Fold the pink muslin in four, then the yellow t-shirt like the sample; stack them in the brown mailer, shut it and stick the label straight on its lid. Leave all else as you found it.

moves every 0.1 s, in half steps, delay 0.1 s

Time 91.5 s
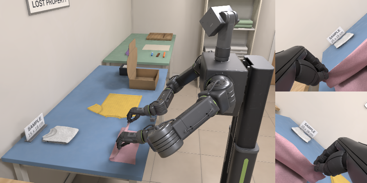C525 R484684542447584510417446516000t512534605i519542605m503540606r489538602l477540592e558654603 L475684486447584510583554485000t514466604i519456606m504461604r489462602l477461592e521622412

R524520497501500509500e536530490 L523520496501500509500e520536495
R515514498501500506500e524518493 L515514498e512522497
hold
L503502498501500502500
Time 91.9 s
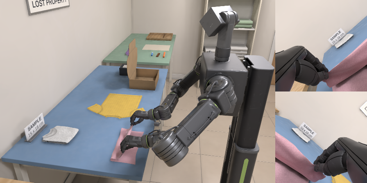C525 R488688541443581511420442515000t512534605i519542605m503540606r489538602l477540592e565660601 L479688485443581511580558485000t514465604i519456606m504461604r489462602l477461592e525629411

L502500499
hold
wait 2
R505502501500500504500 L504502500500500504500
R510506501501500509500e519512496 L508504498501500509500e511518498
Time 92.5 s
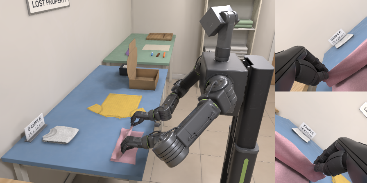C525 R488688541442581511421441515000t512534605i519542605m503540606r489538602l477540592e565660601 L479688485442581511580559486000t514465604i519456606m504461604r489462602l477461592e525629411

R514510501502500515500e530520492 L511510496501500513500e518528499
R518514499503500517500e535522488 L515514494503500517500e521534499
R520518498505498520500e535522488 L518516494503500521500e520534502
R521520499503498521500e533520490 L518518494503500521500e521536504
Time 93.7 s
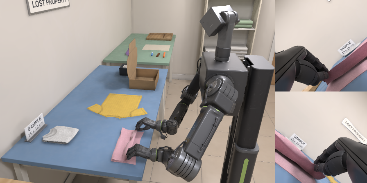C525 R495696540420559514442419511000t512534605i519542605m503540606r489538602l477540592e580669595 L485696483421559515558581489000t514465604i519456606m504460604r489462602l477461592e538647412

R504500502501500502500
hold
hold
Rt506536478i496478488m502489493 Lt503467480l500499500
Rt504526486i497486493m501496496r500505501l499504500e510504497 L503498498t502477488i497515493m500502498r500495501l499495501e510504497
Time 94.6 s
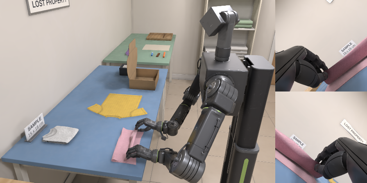C525 R495696540419557515444418510007t513531603i518550605m503552606r489551603l475555593e583670593 L485696483420557515556582489006t513469603i519450605m503449605r489449603l476447592e541649411

R504496500t500494501i499505500m500502499r500504499l502503499e518506492 L505496501501498502500t500507501i499495500m500496500r500496499l501496499e514508496
R504496500r500503500e517506490 L505496501t500501500r500497500e513508499
hold
Ri500499500 L503498501500500500500t500499500
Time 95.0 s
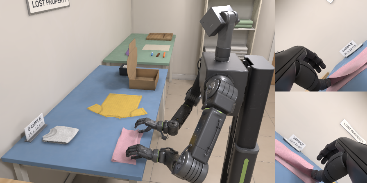C525 R496696540419557515444418510023t513521605i517557605m503557605r489556602l477559592e586671592 L486696483419557514556582490023t512479604i518443605m503443605r489443602l477441591e544650410

hold
hold
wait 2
R521498497499500498500e522506494 L521498497501500497500e515502491
R540496493500502496500e543508491 L539496491500500496500e531502482
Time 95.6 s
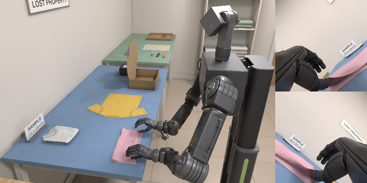C525 R496696540419557515444418510022t513522605i517557605m503557605r489557602l477559592e587671592 L486696483419557514556582490023t512478604i518443605m503443605r489443602l477441591e544650410

R550490491498502489500e551506495 L549490489498502489500e542498473
R547480493498500485500 L546482491497502483500e540492469
R534468498497500479500 L535470496496500477500e532484467
R521460504495500473500 L522458501495500473500e524480470
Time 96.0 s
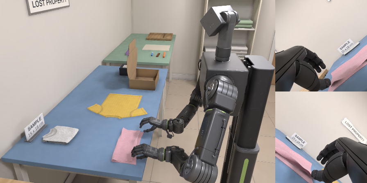C525 R504694538424563515438422511022t513522605i517557605m503557605r489557602l477559592e594672591 L494694481424564514563577489023t512478604i518443605m503443605r489443602l477441591e550650406

R509454507493500469500e515500502 L511452503494500471500e517478474
R503454510493500469500e517504490 L505452504496500470500e509480480
R497456511493500469500e514508480 L500454507496500470500e496480486
R492458514494500471500e505510474 L495456508493500469500
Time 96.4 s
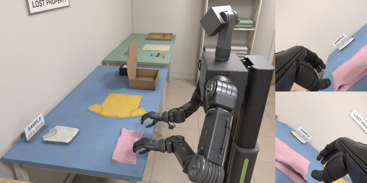C525 R506687539437577512424436514022t513522605i517557605m503557605r489557602l477559592e597672592 L496687481437577512576564487023t512478604i518443605m503443605r489443602l477441591e553646401

R488462514494500471500e495512468 L490458511493502469500
R482466517494500471500e485512467 L487460513494502471500
R481472516496500474500e481510467 L486466511496500474500
R484478512498500480500e479508473 L489474509496500481500
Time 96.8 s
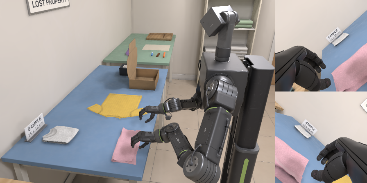C525 R503681542452587509414452516022t513522605i517557605m503557605r489557602l477559592e597674587 L495680483452588509586548484023t512478604i518443605m503443605r489443602l477441591e549643401

L494484506498500489500
hold
R501496502
hold
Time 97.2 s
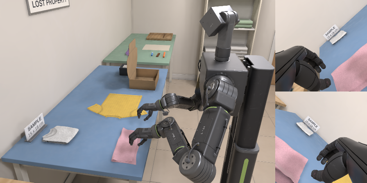C525 R502679543458591508411458517022t513522605i517557605m503557605r489557602l477559592e594675584 L493678484458591508589542484023t512478604i518443605m503443605r489443602l477441591e546641401

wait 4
R501500502
L501500502
hold
hold
hold
R495504499499500498500e498502489 L494502501499500498500
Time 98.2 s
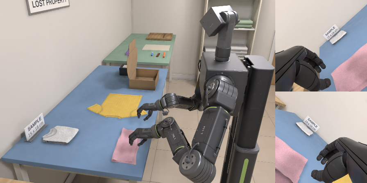C525 R502679543458590508411457517022t513522605i517557605m503557605r489557602l477559592e594675584 L493678484458591508589542484023t512478604i518443605m503443605r489443602l477441591e546641402

R486508497e496504481 L486508499
R476514495499500498500e488506479 L473518497499500498500
R468520493498500497500e480504482 L466524497499500498500
R466526494 L464530498500500496500
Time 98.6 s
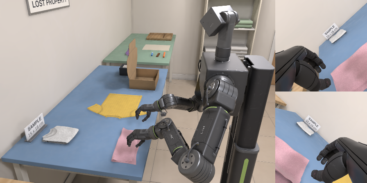C525 R499681543459591508411459517022t513522605i517557605m503557605r489557602l477559592e593676582 L490680483459591507590541484023t512478604i518443605m503443605r489443602l477441591e545641402

R468530493500500496500 L465532500500500496500
R474532495500498496500 L471536498500500496500
R478534494 L476536498498500497500
R486538497498500497500 L484538500
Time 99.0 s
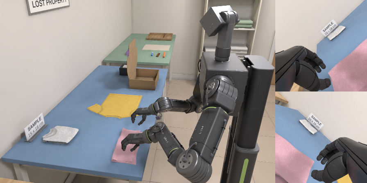C525 R493686541462592507409461517022t513522605i517557605m503557605r489557602l477559592e589676579 L484686483462592507591539483023t512478604i518443605m503443605r489443602l477441591e544643404

R491540496 L489540502499500498500
R495542499499500498500 L496544500
R496542498 L498544501
R499538498 L499538503
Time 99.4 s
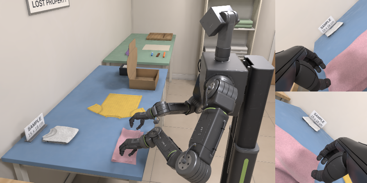C525 R491694541463593507409463517022t513522605i517557605m503557605r489557602l477559592e589676578 L482694483463593507591537483023t512478604i518443605m503443605r489443602l477441591e544645406

R500530500 L501528502
R503518501 L503518501
hold
hold
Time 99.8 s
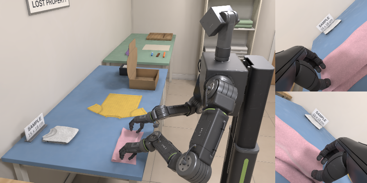C525 R491699540463593507409463517022t513522605i517557605m503557605r489557602l477559592e590676577 L481699483463593507591537483023t512478604i518443605m503443605r489443602l477441591e545648407

hold
R503500501 L503498501
R505500501 L505500497
R509500499 L509500495
R512500500 L510500494
R513500499 L513498495
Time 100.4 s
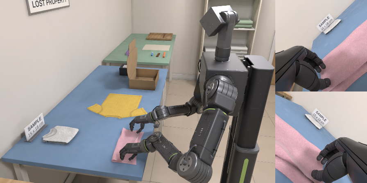C525 R491699540463593507409463517022t513522605i517557605m503557605r489557602l477559592e590676577 L482699482463593507591537483022t513478604i518443605m503443605r489443602l477441591e545648407

R513500499 L513498495
R515500498 L513500495
R515498498 L513500495
R513498499e504500507 L511498496
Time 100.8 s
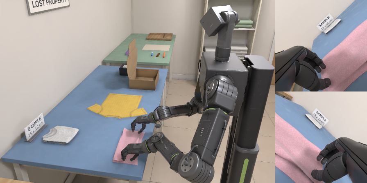C525 R494699540463593507409463517022t513522605i517557605m503557605r489557602l477559592e592676577 L484699481463593507591537483022t513477604i518443605m503443605r489443602l477441591e547647406

R509498499 L510498497
hold
R503500501
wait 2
R501484502499496498500t500494500i500506500m500506500r500506500l500505500 L503484501501506497500t500507500i500494500m500494500r500494500l500494500
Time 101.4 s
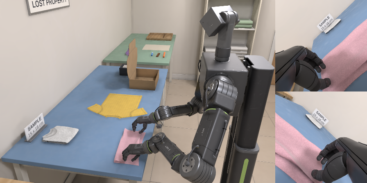C525 R495699540463593507409463517022t513522605i517557605m503557605r489557602l477559592e593677578 L485699481463593507591537483022t513477604i518443605m503443605r489443602l477441591e547647405

R499468503499490498500t500489500i500509500m500509500r500509500l500509500 L502468499500510496500t500512500i500491500m500491500r500491500l500493500e488470484
R497456502500484496500t500491500 L502456499499516494500t500509500i500493500l500494500
R495454503500480493500t500496500 L502454499499520494500t500504500l500496500
R491458501500474493500 L503456501498524492500
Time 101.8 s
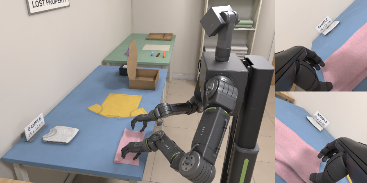C525 R494695540464593505408464512038t513514605i517564605m503564605r489565602l477567592e591676580 L485695480466594508591535478039t513487604i518435605m503435605r489435602l477435591e546643402

R486462499502470492500 L503460501496528493500
R479468496501466490500 L504466500495532491500t500499500
R474470492501462490500 L507470500495536491500
R472474489501460490500 L509474499495536491500
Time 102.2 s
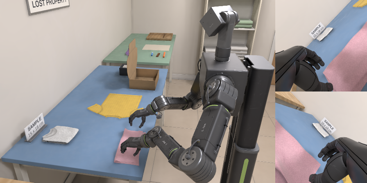C525 R492688539469595500405469496040t513513605i517566605m503566605r489566602l477568592e584673587 L486688481472595511588530463040t513487604i518435605m503434605r489434602l477432591e545635398

R469476483501460490500 L511478498495536491500
R470480481501460490500 L511480498495536491500
R468482477501460490500 L512484500495538491500
R469486474503460489500 L509486499495538491500
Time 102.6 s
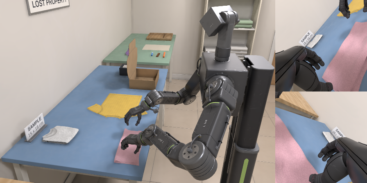C525 R487684536476597495407475473040t513513605i517566605m503566605r489566602l477568592e574668593 L488684480480597513579524443040t513487604i518435605m503434605r489434602l477432591e544627395

R468490473503460489500 L507490500494538490500
R470494469503460489500 L504494502492536491500
R471496466504462491500 L502496503493536492500
R472498461505462492500 L502498503491536493500
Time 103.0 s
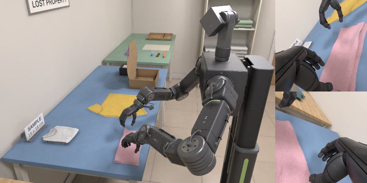C525 R481683531484598492415482450040t513513605i517566605m503566605r489566602l477568592e562662595 L489683480488598513565518426040t513487604i518435605m503434605r489434602l477432591e542621394

R471500455507462491500 L502498503490536494500
R470500446508460493500 L502500503490536494500
R469500439508460493500 L503502505490538494500e470484516
R470502434508460493500 L500504504490538494500
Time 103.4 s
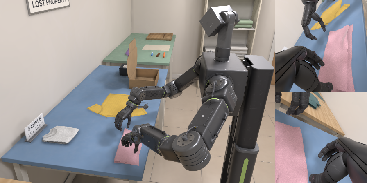C525 R475683522492599493431490429040t513513605i517566605m503566605r489566602l477568592e548655588 L489683481495599509545510411040t513487604i518435605m503434605r489434602l477432591e537617396

R472504429508462493500 L501504506489538497500
R474504425508462493500 L501506506488536495500
R478506420508462493500 L502508508491536496500
R483512420507466496500 L503512510493534497500
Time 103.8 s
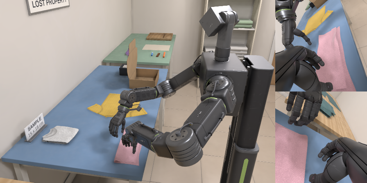C525 R470684511498600497447496415040t513513605i517566605m503566605r489566602l477568592e540650579 L489684481498600503526504404040t513487604i518435605m503434605r489434602l477432591e533616399

R487518419503468498500e459458415 L504518511496530498500
R489526427502474499500e466456423 L504526511497524499500
R491530433501480502500e470454427 L505532513497520499500
R492530447501484502500e481458432 L505530513498516501500
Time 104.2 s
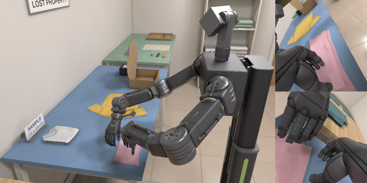C525 R467688497501600500466500406040t513513605i517566605m503566605r489566602l477568592e532643564 L489687482500600500507500400040t513487604i518435605m503434605r489434602l477432591e529618402

R494524459499488503500e485466439 L503524510500512500500
R497514476 L504514507
R499504491
hold
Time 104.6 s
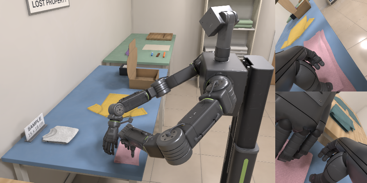C525 R465692488500600500473500404040t513513605i517566605m503566605r489566602l477568592e529637554 L490692484501600500499500400040t513487604i518435605m503434605r489434602l477432591e527621405

hold
hold
hold
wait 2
R507496503
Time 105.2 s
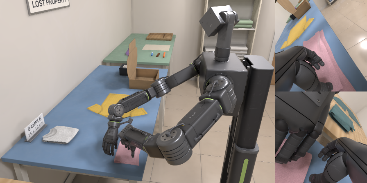C525 R465693488500600500473500404040t513513605i517566605m503566605r489566602l477568592e529636553 L490692484501600500499500400040t513487604i518435605m503434605r489434602l477432591e527621405

hold
hold
hold
R509504499 L505504504
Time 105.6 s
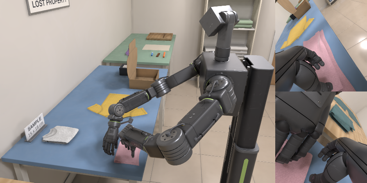C525 R465692488500600500473500404040t513513605i517566605m503566605r489566602l477568592e529637554 L490692484501600500499500400040t513487604i518435605m503434605r489434602l477432591e527621405

R515510498 L506510506498500501500
R520516498e501506509 L507518508
R522518498e499504510 L507520508
R518522499500500500500e500502504 L506524506
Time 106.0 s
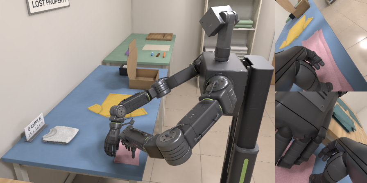C525 R468695487500600500473500404040t513513605i517566605m503566605r489566602l477568592e529638555 L490695485500600500499500400040t513487604i518435605m503434605r489434602l477432591e527622406

R514526501e502502496 L505526504499500503500
R510524501e502502492 L504526502
R505520501e502500487 L504522502
R504512502
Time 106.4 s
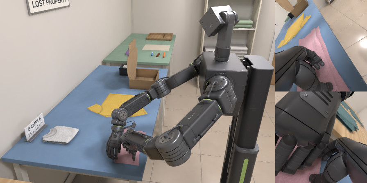C525 R469699487500600500473500404040t513513605i517566605m503566605r489566602l477568592e530638556 L491699485500600499499499400040t513487604i518435605m503434605r489434602l477432591e526624407

hold
L503500501
hold
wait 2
R503500501 L501500502
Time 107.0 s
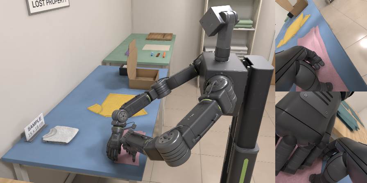C525 R470701487500600500473500404040t513513605i517566605m503566605r489566602l477568592e530638555 L491701485499600499499499400040t513487604i518435605m503434605r489434602l477432591e526625407

R503502501 L502502503
R503504501
L503502501
hold
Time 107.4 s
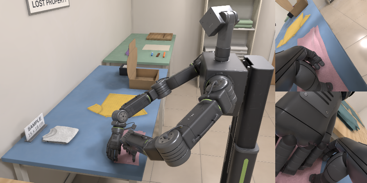C525 R469701487500600500473500404040t513513605i517565605m503566605r489566602l477568592e530639555 L491701486499600499499499400039t513487604i518435605m503434605r489434602l477432591e526625408

R504502502
hold
Li500499500
Lm500500501
hold
Lt500501500i499499500
Rt500504499i500497500m500497500r500497500l500499500 Lt500498500i500502500m500503500r500503500l500504500
R502502503t500506500i500495500m500495500r500495500l500496500 L502504503t500495500i500505500m500505500r500505500l500506500
R503502505r500495500 L503504505m500505500r500505500l500506500
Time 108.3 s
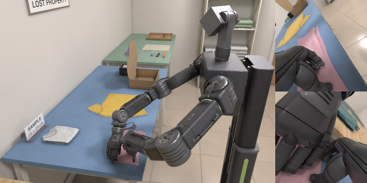C525 R470701487500600500473500404037t513515604i517565605m503564605r489564602l477567592e530639555 L491701485499600500499500400038t512486604i518436605m503436605r489436602l477435591e526625408

R504504507t500504500i500495500m500495500r500495500l500497500 Lt500495500i500505500m500505500r500505500l500506500
R504504507t500504500i500496500m500495500r500495500l500496500 L503504505t500496500i500505500m500505500r500505500l500505500
R504504507t500504500i500496500m500495500r500495500l500496500 L503504505t500496500m500505500r500505500l500505500
R502504508t500504500i500496500m500495500r500495500l500496500 L503504505t500495500i500505500m500505500r500505500l500505500
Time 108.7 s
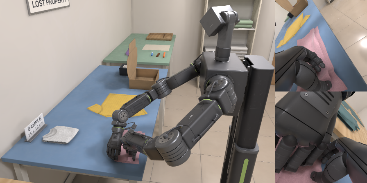C525 R470701488500600500473500404027t513519605i517559605m503558605r489557602l477562592e530639555 L491701486499600500499500400028t512482605i517442605m503442605r489442602l477442591e526625408

R502504508t500505500i500496500m500495500r500495500l500496500 L503504505t501495500i500505500m500505500r500505500l500505500
R502504508t500505500i500496500m500495500r500495500l500495500 L503504505t501494500i500505500m500505500r500505500l500505500
R502504508t499505500i500496500m500495500r500494500l500495500 L503504505t501494500i500505500m500505500r500505500l500505500
R504504507t499505500i500496500m500495500r500494500l500494500 L505504504t500494500i500505500m500505500r500506500l500505500
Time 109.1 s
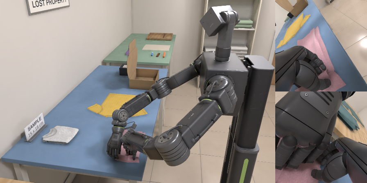C525 R470701489500600500473500404018t514523605i517555605m503552605r489551602l477556592e530639556 L491701487499600499499499400018t512478605i517447605m503448605r489448602l477448592e525625409

R504504507t499505500i500496500m500495500r500494500l500494500 L505504504t500494500i500505500m500505500r500506500l500505500
R504504507t499506500i500496500m500494500r500494500l500494500 L503504505t500494500i500505500m500505500r500506500l500505500
R502504508t499506500i500495500m500494500r500494500l500494500 L503504505t501493500i500506500m500505500r500506500l501505500
R502504508t499507499i500495500m501494499r500494500l500494500 L503504505t501497499i500507500m501506500r500506500l501505500
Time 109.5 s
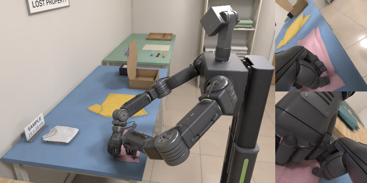C525 R470701490500600500473500404009t514527605i517551605m503546606r489544603l476549592e530639557 L491701488499600499499499400011t512475606i517452606m503452606r489456603l476455592e525625409

Rt499508499i500494500m501493499l500494500 Li500507499m501506500r500506499l500505500
Rt499503499i500493499m500493499l501494499 Li500508498m500502499
Rt499510497i500493498m500496498 L504504502t501486497m500503498
Rt501525490i499486494m501493496 Lt503472490i499510495m500506496
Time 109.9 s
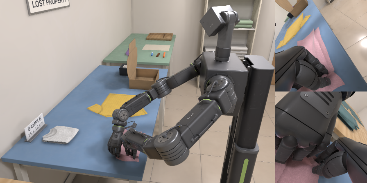C525 R470701490500600500473500404004t514528606i518548607m503541606r489539603l477541592e530639558 L491701488499600499499499400007t512477605i518459605m503455606r489461602l476460592e525626409

Rt503537481i499479490m501491494l500499500 Lt505461481i498516491m501510495
Rt504538478i498477489m501490494 Lt506463479i498519489m501509495
Li498520490
Rt502534479 L503502501
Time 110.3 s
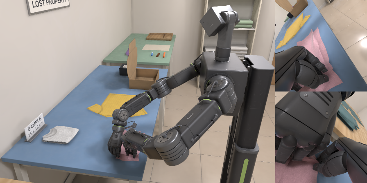C525 R470701490500600500473500404000t516535604i518548606m505542606r489539603l477540592e530639558 L491701488499600499499499400000t512470604i518457605m503457605r489461602l476460592e525626409

Lt506465480m501509495
Lt506465480i498521489m501510495
Rt500531481m501490494 Li498522489
Lt506464480
